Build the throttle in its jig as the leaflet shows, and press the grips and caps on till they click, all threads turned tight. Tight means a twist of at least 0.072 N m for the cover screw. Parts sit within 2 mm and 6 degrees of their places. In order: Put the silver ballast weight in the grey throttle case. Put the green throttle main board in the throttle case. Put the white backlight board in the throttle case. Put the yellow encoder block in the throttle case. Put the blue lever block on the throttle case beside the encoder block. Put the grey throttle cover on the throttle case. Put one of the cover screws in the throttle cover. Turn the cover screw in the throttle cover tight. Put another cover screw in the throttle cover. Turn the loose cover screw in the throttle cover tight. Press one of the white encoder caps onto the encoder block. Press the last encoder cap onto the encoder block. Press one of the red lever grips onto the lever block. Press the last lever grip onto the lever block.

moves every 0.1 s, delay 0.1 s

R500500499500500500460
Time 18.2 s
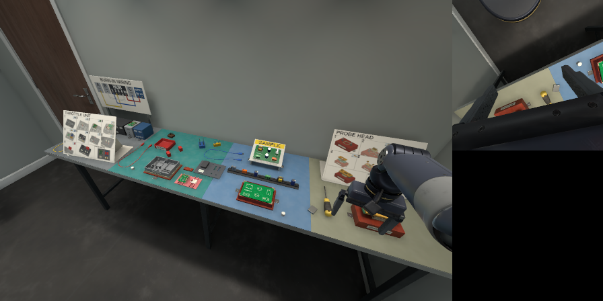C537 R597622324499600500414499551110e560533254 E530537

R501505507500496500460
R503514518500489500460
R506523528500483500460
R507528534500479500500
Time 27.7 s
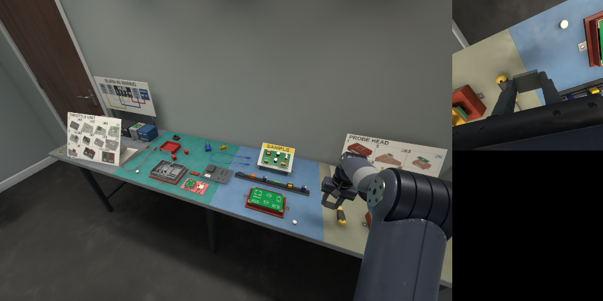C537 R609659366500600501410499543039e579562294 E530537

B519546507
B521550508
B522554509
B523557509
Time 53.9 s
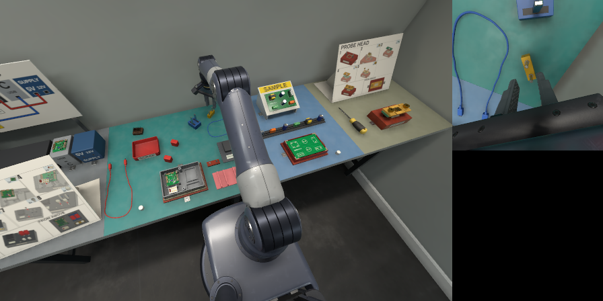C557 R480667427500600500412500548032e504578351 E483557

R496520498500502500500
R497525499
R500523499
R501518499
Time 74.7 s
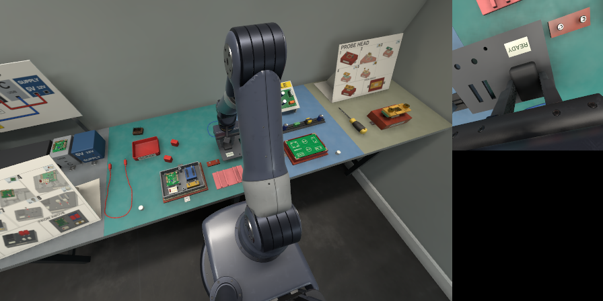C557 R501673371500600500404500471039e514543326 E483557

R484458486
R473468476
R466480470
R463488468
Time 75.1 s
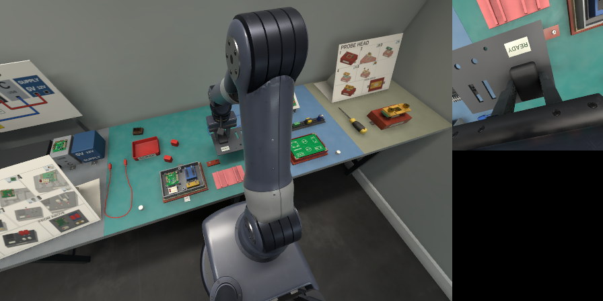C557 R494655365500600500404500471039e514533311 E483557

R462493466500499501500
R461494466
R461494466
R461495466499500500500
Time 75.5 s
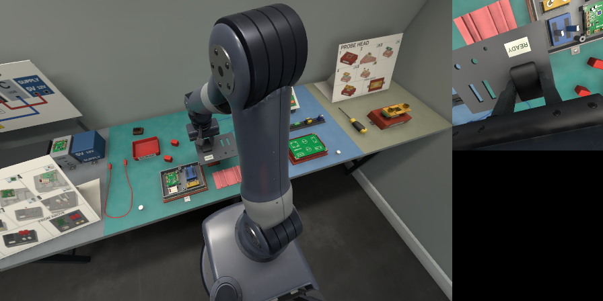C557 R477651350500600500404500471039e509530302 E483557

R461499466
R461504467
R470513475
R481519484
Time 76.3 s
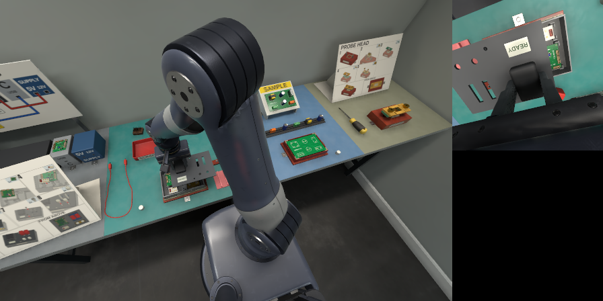C557 R455656331500600499404500471039e497532297 E483557

hold
hold
R501500501
hold
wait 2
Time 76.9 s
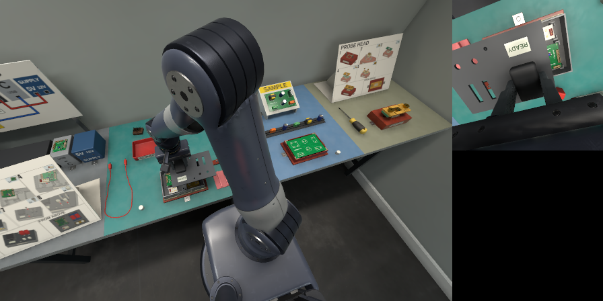C557 R455656331500600499404500471039e497533297 E483557

R490501496
R478503492
R473504490
R474505491
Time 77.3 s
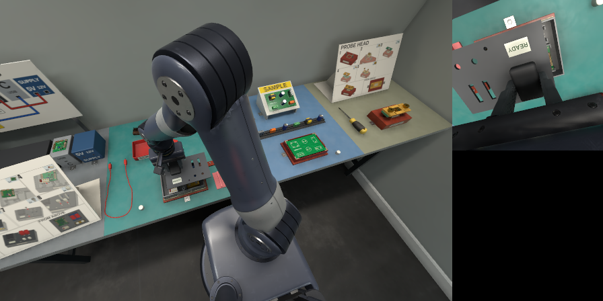C557 R448657329500600500404500471039e494534297 E483557

R484509494
R493514498
R498516500
R501517499
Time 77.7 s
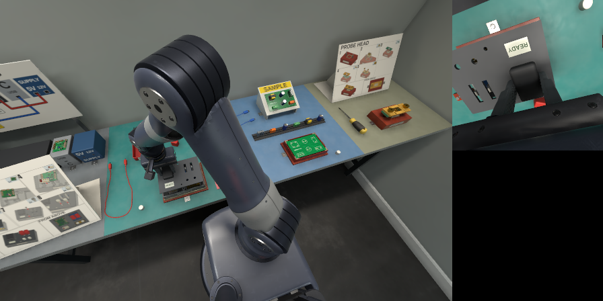C557 R442663327500600499404500471039e488537298 E483557

R502515499
R501512500
R501510500
R501508500
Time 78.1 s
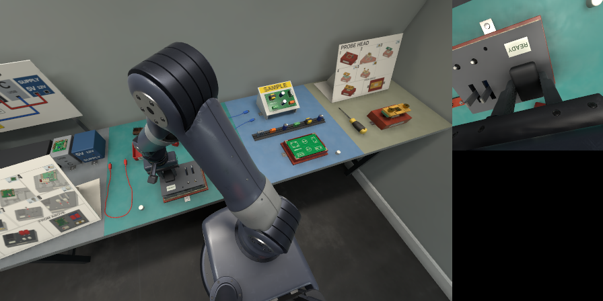C557 R442669327500600499404500471039e484541301 E483557

R501504500
hold
hold
R501500500500500500511
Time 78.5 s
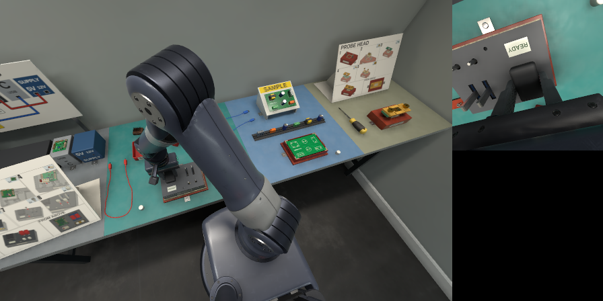C557 R442671327500600499405500470039e482542302 E483557

hold
hold
hold
R501491500
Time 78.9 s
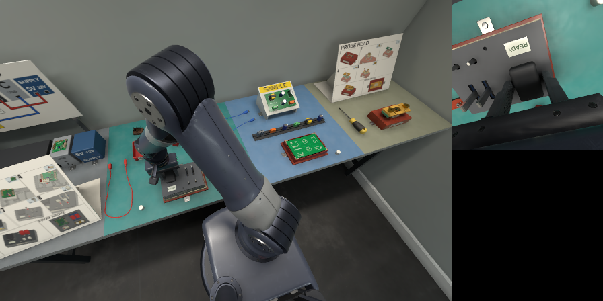C557 R442671327500600500405500470050e482542302 E483557

R502476500
R509466504500493501468
R521467510500481500500
R531476515500472500500
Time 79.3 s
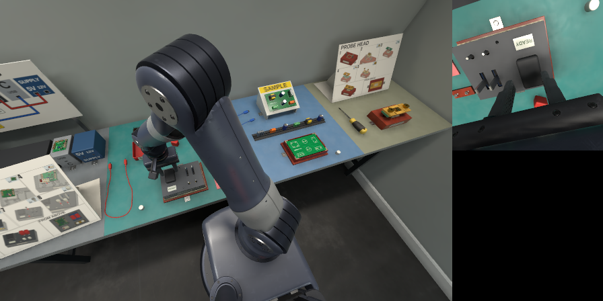C557 R445661329499600500407499463041e488537299 E483557

R537490518500467500500
R538501520500464500500
R539506521500463500500
R539508520501463499500
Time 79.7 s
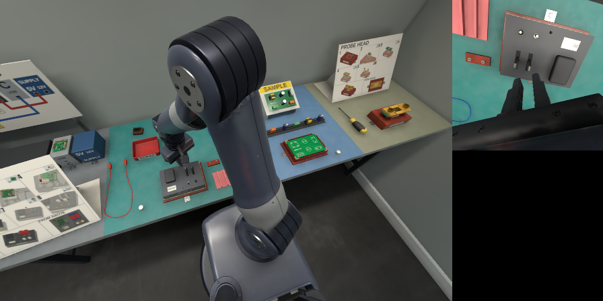C557 R460657337499600499437499422018e498533300 E483557

R539509520501464499500
R538514519500465500500
R535523518500467500500
R527530514501474500500
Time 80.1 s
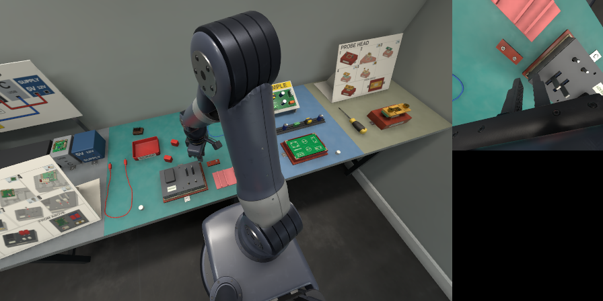C557 R476663346499600499486499401018e504533306 E483557

R516534508501485499500
R506527502501494499500
R501512500
hold
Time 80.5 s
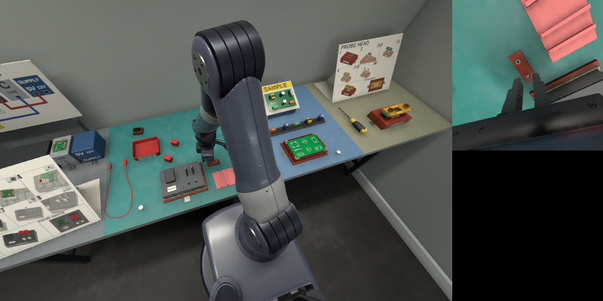C557 R482675348500600500506500400018e502540317 E483557

hold
R500509500
R500517500500501500482
R500513500
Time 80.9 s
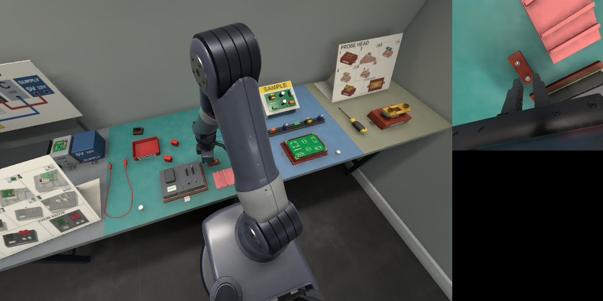C557 R482678349500600500505500400017e500541318 E483557

hold
hold
hold
hold
R501485500
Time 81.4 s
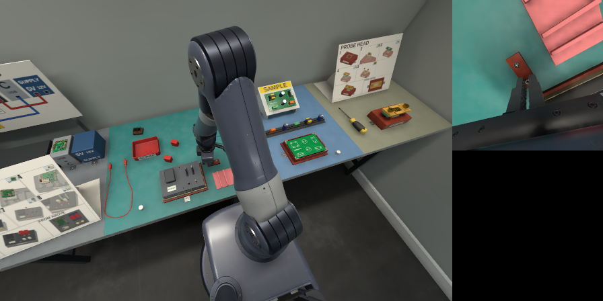C557 R482680349500600500505500400007e499543321 E483557

R501468499
R500456496500496500500
R497454494500489500500
R492464489499478500500
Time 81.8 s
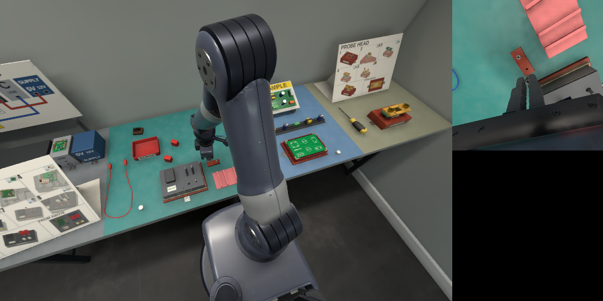C557 R481666348500600501510501400007e504536312 E483557

R489477484499470500500
R487487482500466500500
R487493481500465500500
R487496481500464500500
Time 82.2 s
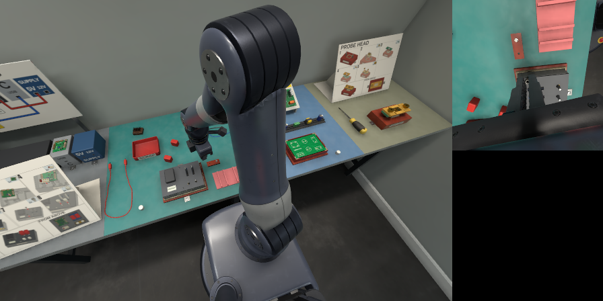C557 R476656341500600500553500415007e507530301 E483557

R487496481500464500500
R487496482499465500500
R487496482499465500500
R488496481500465501500
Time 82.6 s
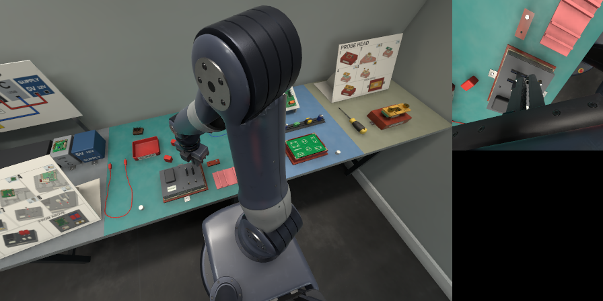C557 R470655333500600500589500455007e506529296 E483557

R488496481500465501500
R487496481500465500500
R487497481500465500500
R488498482499465500500
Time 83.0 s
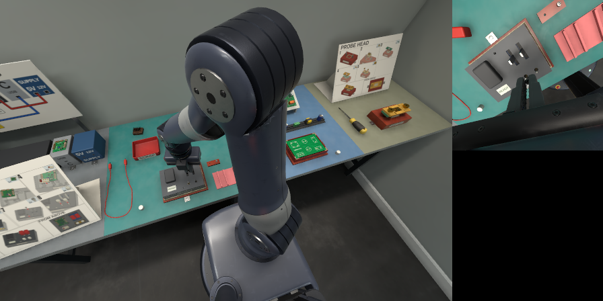C557 R464653325500600500600500507007e505528291 E483557

R488500482499465500500
R488510483500466500500
R489522484500469501500
R493530489499480501500
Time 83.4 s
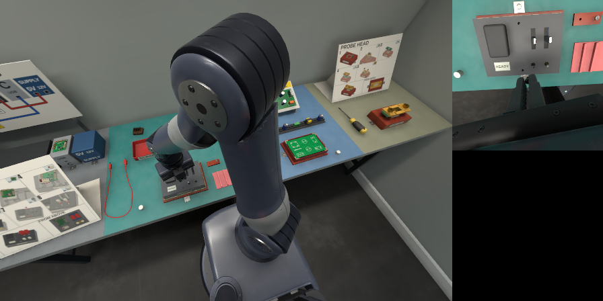C557 R459656317500600500582500557007e502529289 E483557

R497530496500492500500
R500518499
R501506500500500501500
hold
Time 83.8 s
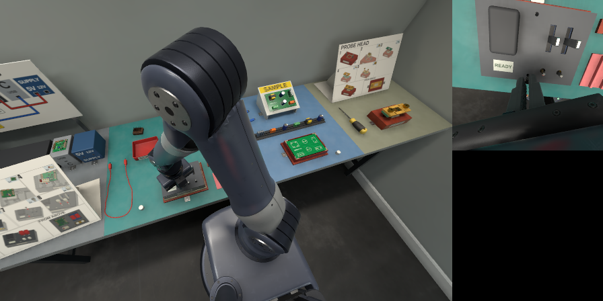C557 R457666315500600500574500567007e493533293 E483557

hold
R501504500
R502510500
R501511500
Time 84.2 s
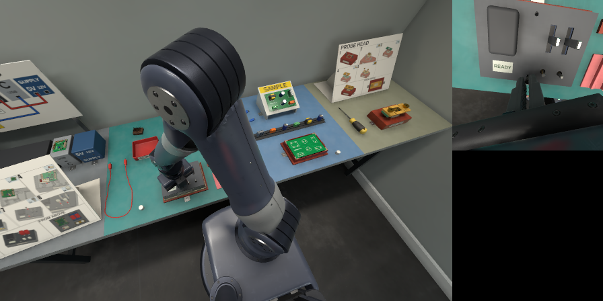C557 R457668315500600500575500567007e492534294 E483557

R501508500
R501504500
hold
hold
